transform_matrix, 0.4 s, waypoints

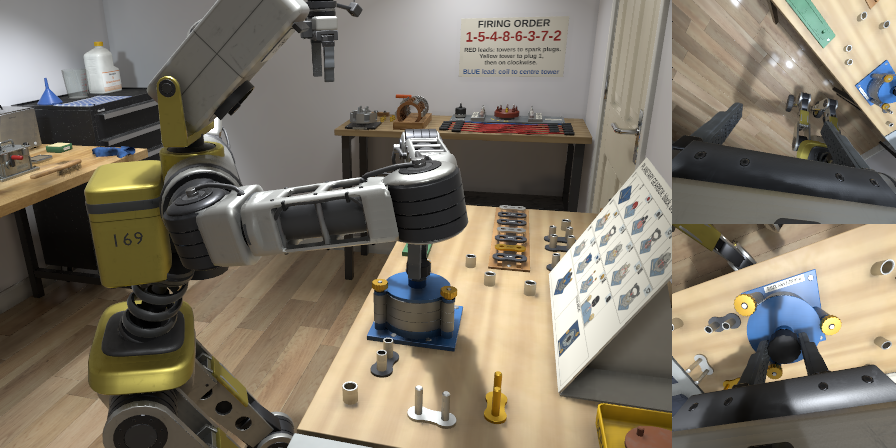R 399 -102 942, 0 0 -100, 55 83 0, 41. L 339 340 1230, 0 0 -100, 0 -100 0, 110. Base. Camera 54 -972 1366, 21 91 -35, 97 -24 -3
right matrix: -0.833 0.554 0.000 0.399 0.554 0.833 0.001 -0.102 0.000 0.001 -1.000 0.942; gripper: 0.041
left matrix: 1.000 0.002 0.001 0.339 0.002 -1.000 0.000 0.340 0.001 0.000 -1.000 1.230; gripper: 0.110
base: 0.000 0.000 0.000

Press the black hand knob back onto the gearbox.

right matrix: -0.833 0.554 0.000 0.399 0.554 0.833 0.001 -0.102 0.001 0.000 -1.000 0.927; gripper: 0.031
left matrix: 1.000 0.002 0.001 0.339 0.002 -1.000 0.000 0.340 0.001 0.000 -1.000 1.229
